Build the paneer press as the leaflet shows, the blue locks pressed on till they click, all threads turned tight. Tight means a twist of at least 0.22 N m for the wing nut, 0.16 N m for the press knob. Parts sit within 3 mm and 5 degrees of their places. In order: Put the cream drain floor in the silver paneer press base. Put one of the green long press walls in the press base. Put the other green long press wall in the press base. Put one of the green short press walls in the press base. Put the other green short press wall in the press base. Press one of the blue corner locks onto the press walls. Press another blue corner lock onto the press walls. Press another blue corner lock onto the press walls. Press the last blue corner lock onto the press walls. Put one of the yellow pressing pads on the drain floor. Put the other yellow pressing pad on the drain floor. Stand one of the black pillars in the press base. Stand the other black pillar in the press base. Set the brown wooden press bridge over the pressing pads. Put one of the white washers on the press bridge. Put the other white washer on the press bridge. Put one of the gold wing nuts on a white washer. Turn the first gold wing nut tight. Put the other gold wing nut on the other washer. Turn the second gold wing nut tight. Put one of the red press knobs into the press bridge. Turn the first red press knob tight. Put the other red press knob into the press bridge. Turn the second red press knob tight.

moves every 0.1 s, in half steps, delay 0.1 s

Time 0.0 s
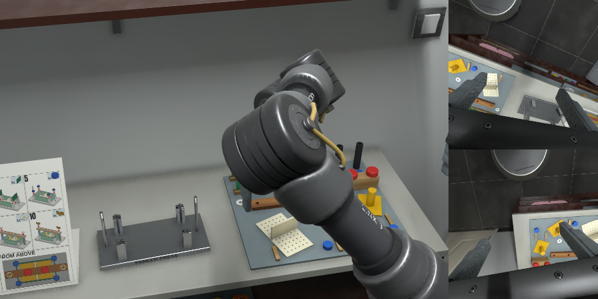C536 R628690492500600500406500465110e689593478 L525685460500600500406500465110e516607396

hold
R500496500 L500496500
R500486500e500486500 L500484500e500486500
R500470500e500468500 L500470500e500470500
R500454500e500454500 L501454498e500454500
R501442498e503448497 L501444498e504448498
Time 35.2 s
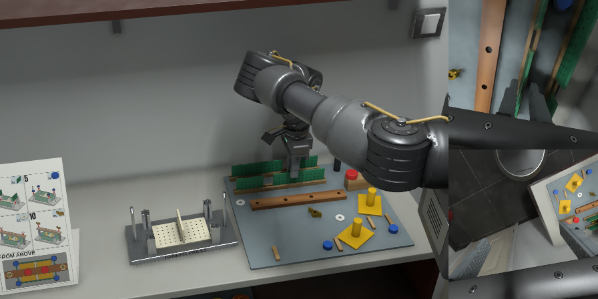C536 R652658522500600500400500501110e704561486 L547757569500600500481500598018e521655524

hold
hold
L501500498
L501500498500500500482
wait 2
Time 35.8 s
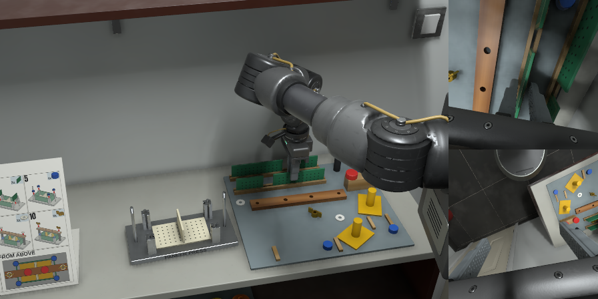C536 R652658522500600500400500501110e704561486 L547757569500600500481500598018e521656524

hold
hold
hold
hold
hold
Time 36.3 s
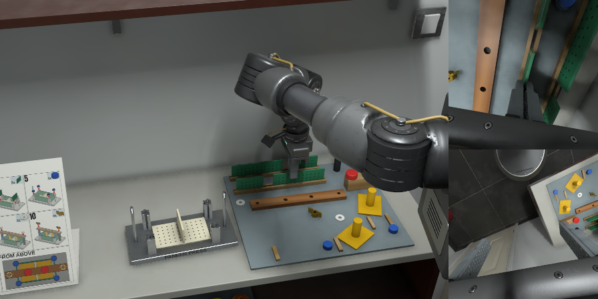C536 R652658522500600500400500501110e704561486 L547757569500600500481500598003e521656524

L500480500
L500460500
L500444500
L499442497
L486440493
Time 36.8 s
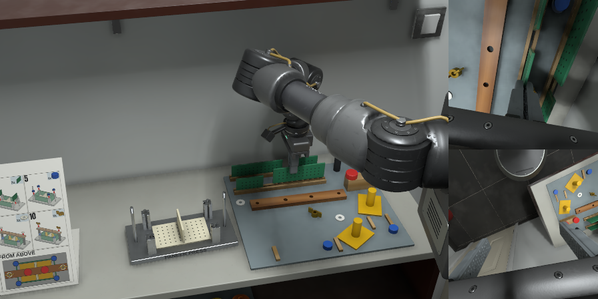C536 R652658522500600500400500501110e704561486 L546752569500600500481500598003e519652524

L465446484500498500500
L435460469
L410478454500498500500e430476444
L392490446
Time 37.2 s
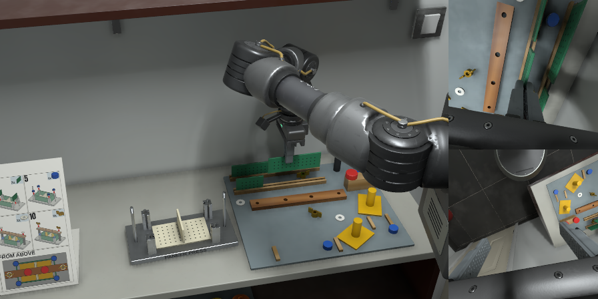C536 R653658522500600500400500501110e704561486 L538741565500600500480500598003e509645516

L383496441500498500500
L377498439
L377496440500498500500
L377492440500496500500
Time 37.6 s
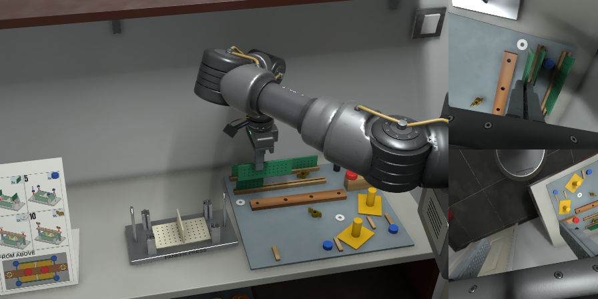C536 R652658522500600500400500501110e704561487 L519740555500600500479500598003e498644505

L379490439
L375488438
Re500502500 L375488438499498502500e462494427
L375490440e468494434
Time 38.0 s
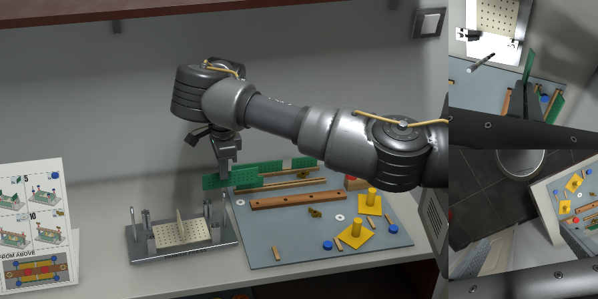C536 R652658522500600500400500501110e704561487 L496739544500600500478500597003e487644489

L380494442500498500500
L397498448500498500500
L417500459
L442506472499498502500
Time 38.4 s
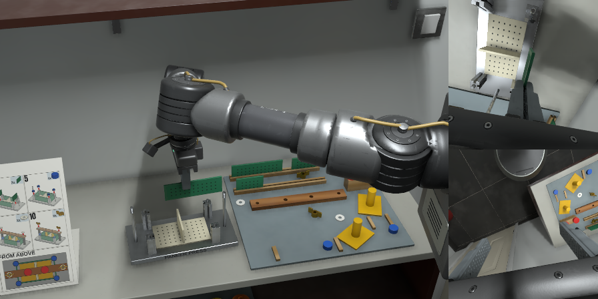C536 R652658521500600500400500501110e704561487 L473737533501600500476500597003e482644478

L463510483
L484512492
L494512498
L500510500
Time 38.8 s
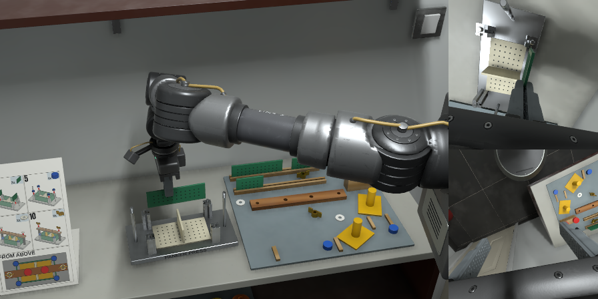C536 R652658522500600500400500501110e704561486 L465739529500600500475500597003e481645476

hold
hold
hold
L500506500
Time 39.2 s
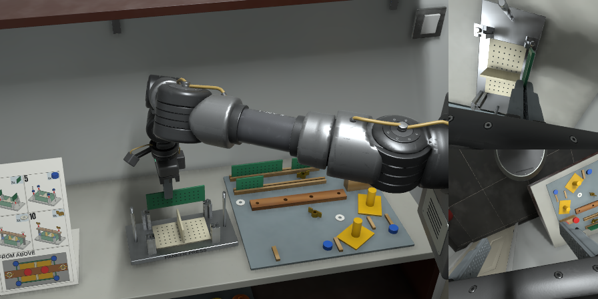C536 R652658522500600500400500501110e704561486 L465740529500600500475500597003e482645476

L500512500
L500516500
L500516500
hold
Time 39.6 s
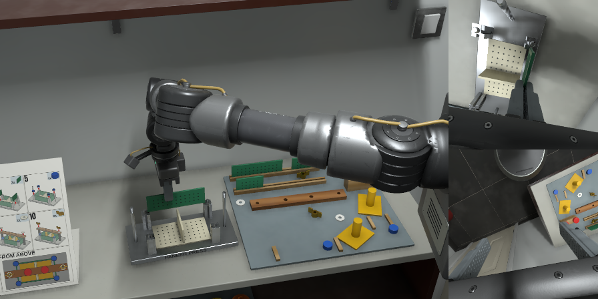C536 R652658522500600500400500501110e704561486 L465743529500600500475500597003e482646477

hold
hold
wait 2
L500508500
L500518500
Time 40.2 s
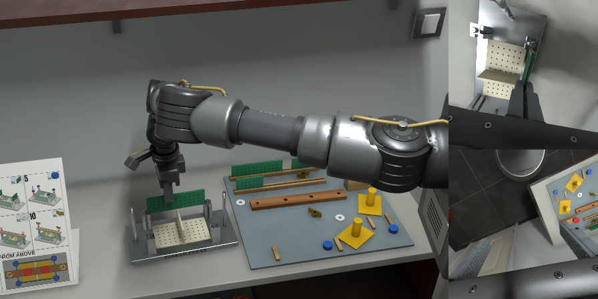C536 R652658522500600500400500501110e704561486 L464744529500600500475500597003e482647477

L500534500
L500542500
L502546501
L502540501
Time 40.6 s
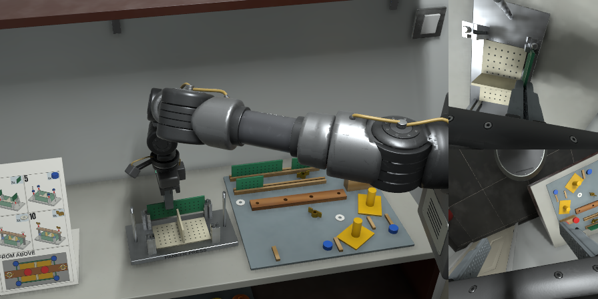C536 R652658522500600500400500501110e704561486 L464750529500600500475500597003e483649479

L501528498
L501516498
L500506500
hold
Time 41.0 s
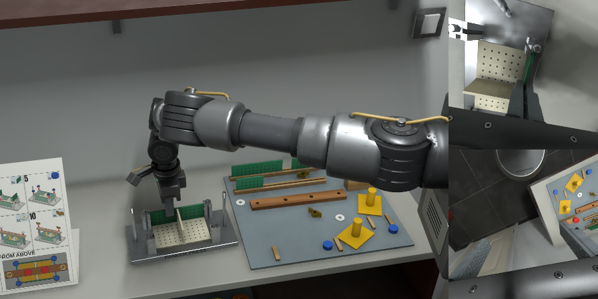C536 R652658522500600500400500501110e704561486 L464755529500600500475500597003e483652480

hold
hold
L500502500500500500513
hold
hold
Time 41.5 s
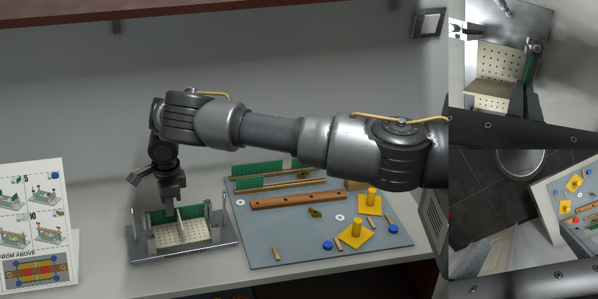C536 R652658522500600500400500501110e704561486 L464755529500600500475500597004e484652481

hold
L500486500
L503460499
L509448505
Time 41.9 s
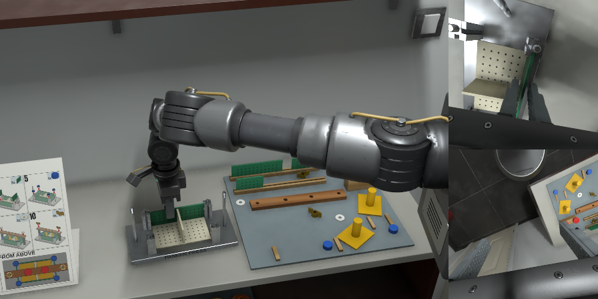C536 R652658522500600500400500501110e704561486 L464755529500600500475500597016e484652481

L519456517500502500500
L537476534
L559490556500502500500
L576500573500502500500
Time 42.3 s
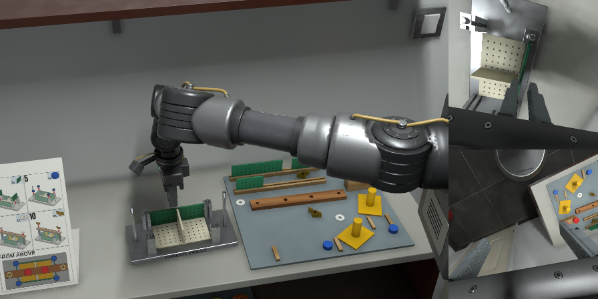C536 R652658521500600500400500501110e704561486 L468747532500600500476500597016e483648480

L590504584
L593504585500502500500
L595504586500502500500
L593504585500504500503
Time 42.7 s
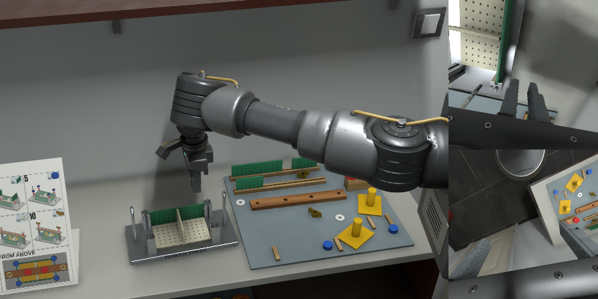C536 R652658522500600500400500501110e704561486 L483748547500600500477500597016e489649493

L593506587
L593506587
L595506586500502500500
L588506581
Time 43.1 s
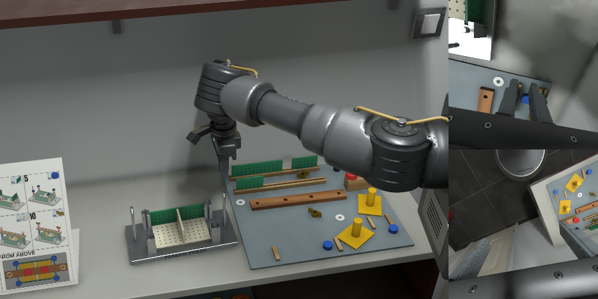C536 R652658522500600500400500501110e704561486 L501749563500600500479500598019e501652508

L574506568500504500500
L553504548
L536502531
L519502517
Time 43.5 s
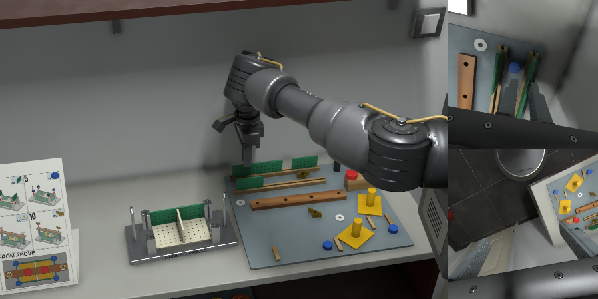C536 R653658522500600500400500501110e704561486 L516750576500600500481500598019e515654521

hold
hold
hold
L499512502
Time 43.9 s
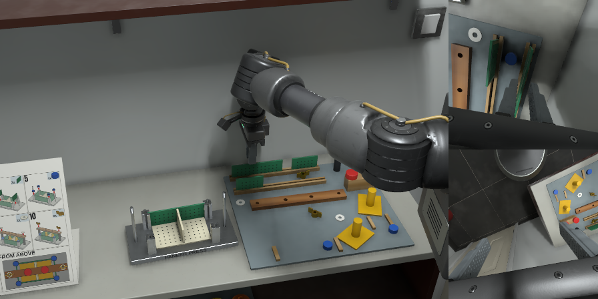C536 R652658522500600500400500501110e704561486 L518750578500600500481500598019e518655523

L499524502
L500532500
L500528500
L500522500
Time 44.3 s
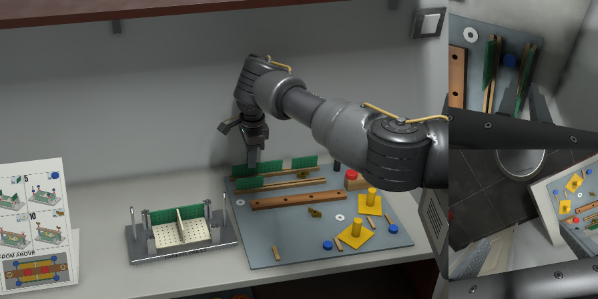C536 R652658522500600500400500501110e704561486 L518755579500600500481500598019e520658523

L500514500
L500508500
hold
hold
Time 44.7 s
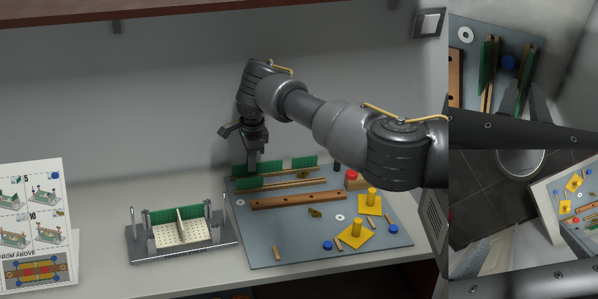C536 R652658522500600500400500501110e704561486 L518757579500600500481500598019e521660524

L500500500500500500481
hold
hold
hold
hold
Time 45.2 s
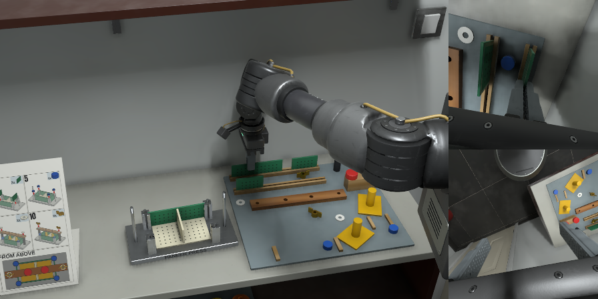C536 R652658522500600500400500501110e704561486 L518757579500600500481500598003e521660524

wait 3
L503480499e491478495
L499460497
L484452492
L466458482
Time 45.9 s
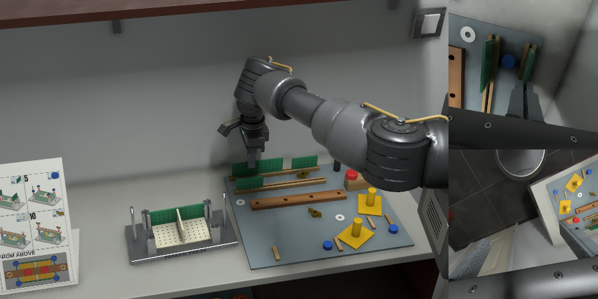C536 R652658522500600500400500501110e704561486 L518754579500600500481500598003e520657523

L438462464500498500500
L416460450
L398462433
L394462421500498500500
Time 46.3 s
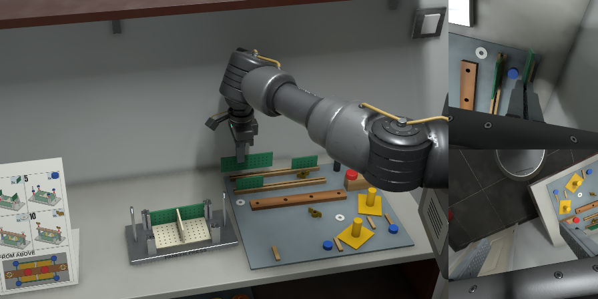C536 R653658522500600500400500501110e704561486 L508746573500600500480500598003e510651517

L397466407
L407470400500496500500
Re502500501 L416476393e427478399
L426480390
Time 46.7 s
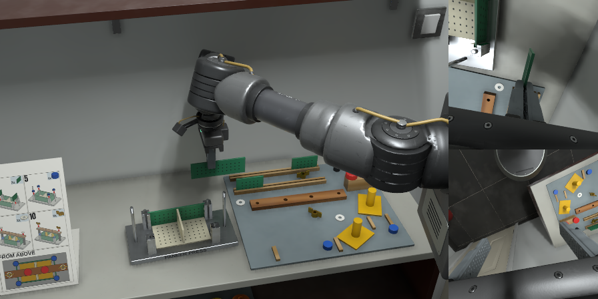C536 R652658522500600500400500501110e704561486 L488740557500600500479499598003e495646501

L434488380498498499500
L446494375
L457500369500496500500
L468500373
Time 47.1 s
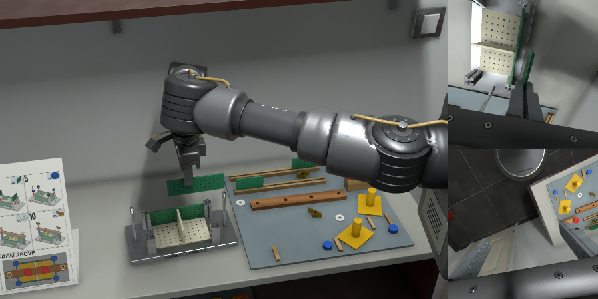C536 R652658522500600500400500501110e705562487 L475737535500600500477500597003e483645479

L478502387
L486504406498498499500
L494506437
L497508461
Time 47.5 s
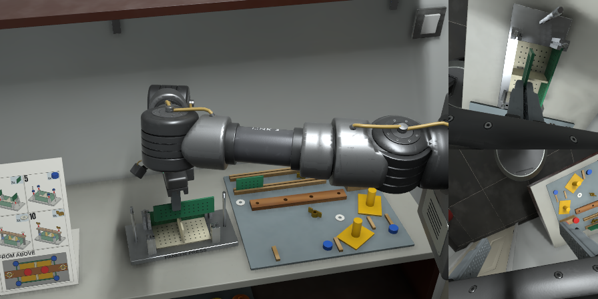C536 R652658521500600500400500501110e705562487 L470738513500600501476499597003e477647457

L500510483
L500512494
L501508498
L500504500
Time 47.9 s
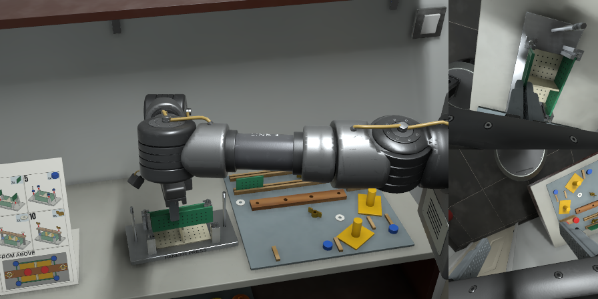C536 R652658522500600500400500501110e705562487 L470740508500600500476500597003e477648452

hold
hold
hold
L500506500
L500514500
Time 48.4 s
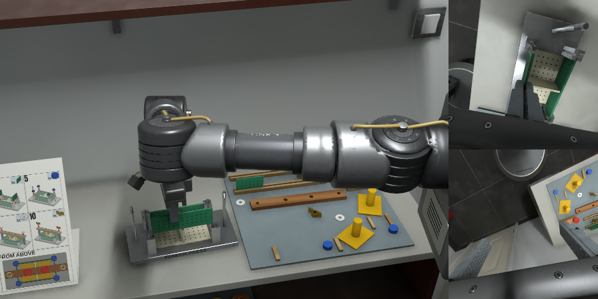C536 R652658522500600500400500501110e705562487 L470740508500600500475500597003e477648452

L500518500
L500516500
L500510500
hold
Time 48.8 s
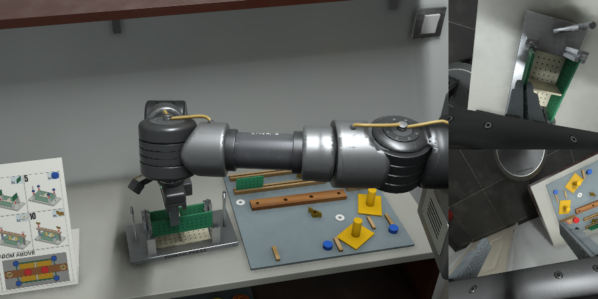C536 R652658522500600500400500501110e705562487 L470744508500600500475500597003e477648453

hold
hold
hold
hold
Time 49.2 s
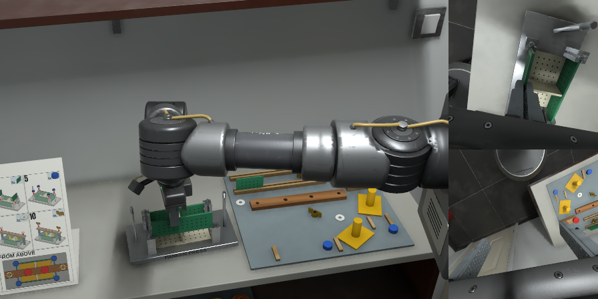C536 R652658522500600500400500501110e705562487 L470744508500600500475500597003e477649453

L500508500
L500518500
L500532500
L500542500
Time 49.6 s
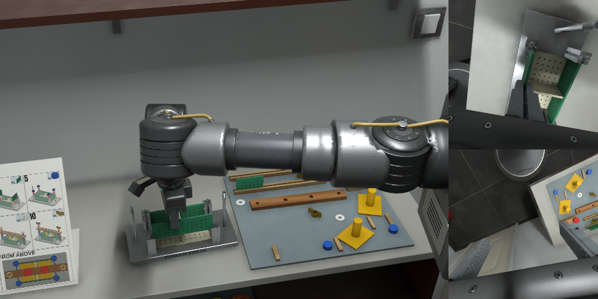C536 R652658521500600500400500501110e705562487 L470746508500600500475500597003e477649454

L500546500
L500540500
L500528500
L500518500
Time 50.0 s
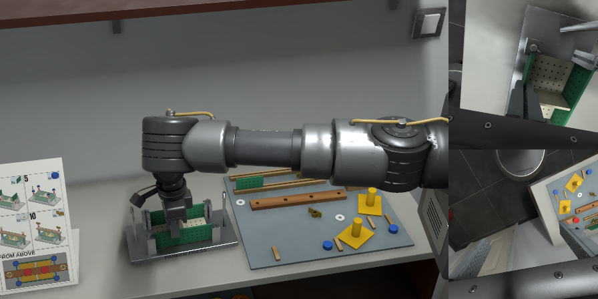C536 R652658522500600500400500501110e705562487 L470754508500600500475500597003e477650458

hold
hold
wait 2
L500502500500500500513
hold
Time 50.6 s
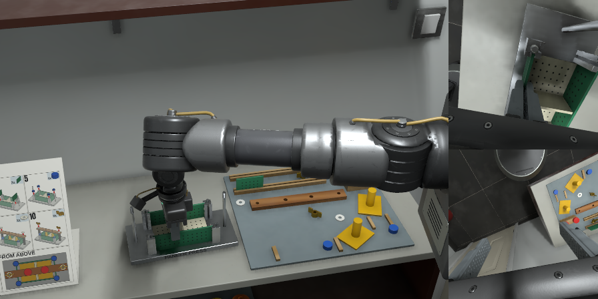C536 R652658521500600500400500501110e705562487 L470755508500600500476500597003e477650459

hold
hold
hold
hold
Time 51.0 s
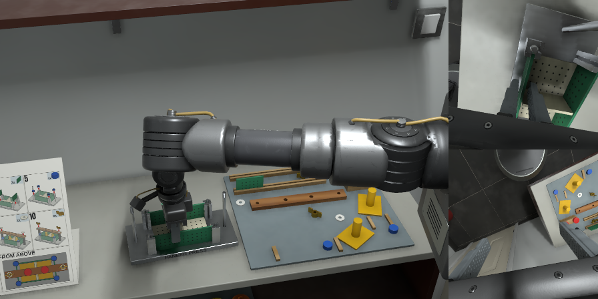C536 R652658522500600500400500501110e705562487 L469756508500600500476500597016e477650459

L503486499
L503460499
L506446506
L515450518
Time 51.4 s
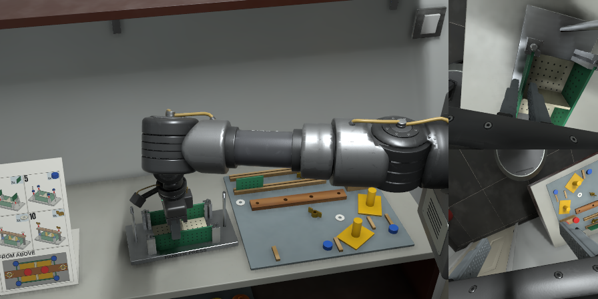C536 R652658522500600500400500501110e705562487 L470751508500600500476500597016e477650457

L533468539500502500500
L552480563
L569490581500502500500
L578496593500502500500
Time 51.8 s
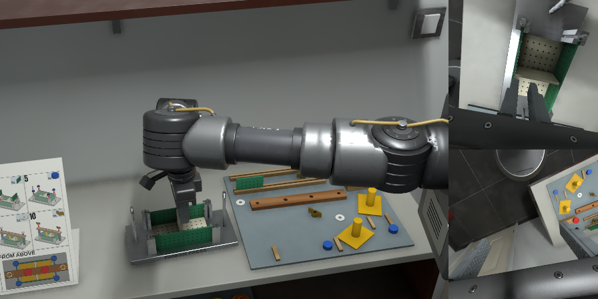C536 R652658521500600500400500501110e705562487 L477745516500600500476500597016e477649460

L581502596500504500500e528490603
L583504596
L583506596500502500503
L583510596500502500500
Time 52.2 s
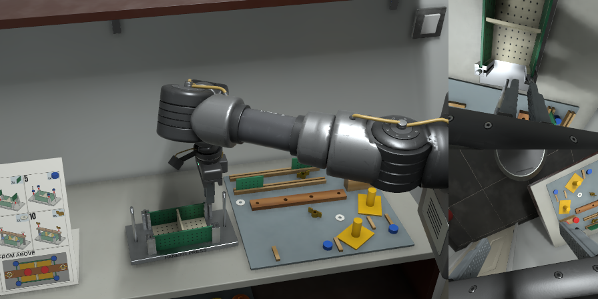C536 R652658522500600500400500501110e704561487 L492746534500600500478500598016e483647479

L582512598500504500500
L583512596
L577512590
L565512575500502500500
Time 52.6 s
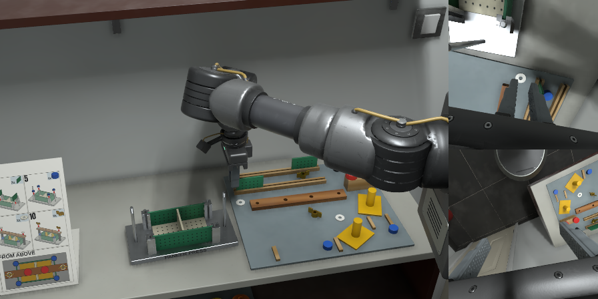C536 R652658522500600500400500501110e704561487 L508748552500600500480500598019e493649498

L548510557
L532508536
L516506520
hold
